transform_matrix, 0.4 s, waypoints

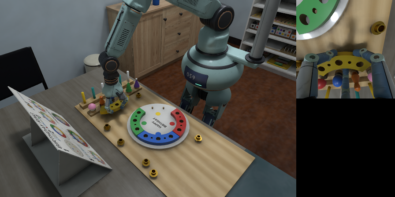R 509 -164 54, 0 0 -100, 78 -63 0, 50, tips 0 -33 146, 27 14 146, -31 18 147. Base. Camera 934 518 744, -54 -56 -63, -72 69 0
matrix: 0.629 0.778 0.002 0.509 0.778 -0.629 -0.001 -0.164 0.000 0.002 -1.000 0.054; gripper: 0.050; thumb: 0.000 -0.033 0.146; index: 0.027 0.014 0.146; middle: -0.031 0.018 0.147
base: 0.000 0.000 0.000

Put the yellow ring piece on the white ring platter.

matrix: 0.142 0.990 -0.001 0.465 0.990 -0.142 0.003 -0.131 0.003 -0.002 -1.000 0.102; gripper: 0.035; thumb: 0.000 -0.025 0.144; index: 0.019 0.013 0.144; middle: -0.019 0.009 0.143
